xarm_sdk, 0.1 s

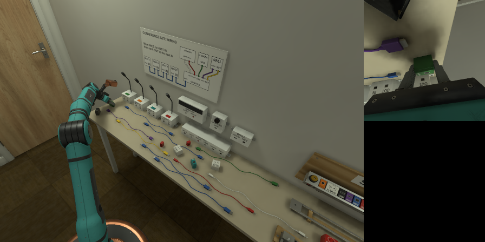R 575 867 28, 56 13 -82, -22 98 0, 44. Base. Camera 180 -367 880, 53 54 -65, 74 -67 5
arm.set_servo_cartesian([575.0, 866.5, 28.2, 179.8, 35.1, -167.5])
arm.set_gripper_position(340)
base.move(0.0, 0.0, 0.0)

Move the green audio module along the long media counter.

arm.set_servo_cartesian([575.0, 866.4, 28.2, 179.8, 35.1, -167.5])
arm.set_gripper_position(489)
